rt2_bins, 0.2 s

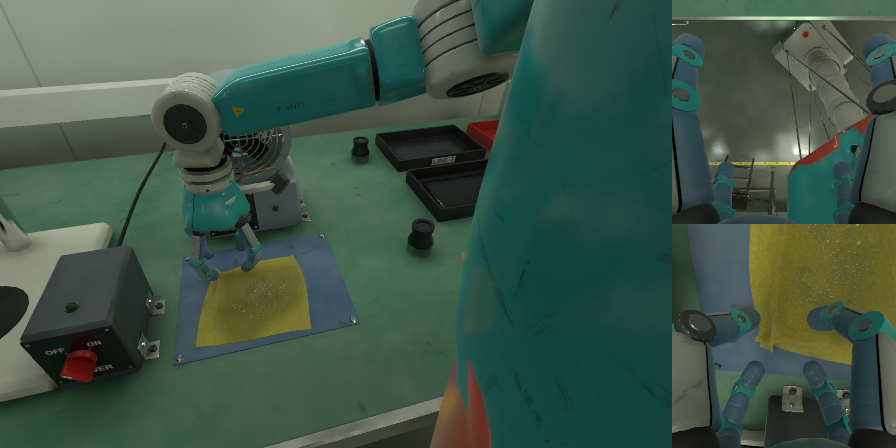R 443 -326 50, 1 1 -100, -12 99 1, 49, tips 0 -31 123, 31 0 123, 0 31 123, -31 0 123. L 353 -33 531, 0 0 -100, 0 -100 0, 126, tips 0 73 123, 73 0 123, 0 -73 123, -73 0 123. Camera 119 -75 408, 39 -68 -62, -87 -50 0

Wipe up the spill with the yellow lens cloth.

0 114 122 136 128 128 128 137 128 126 128 130 128 128 128 130 128 126 128 128 128 128 128 128 128 128 0 128 128 128 128 128 128 128 128 128 128 128 128
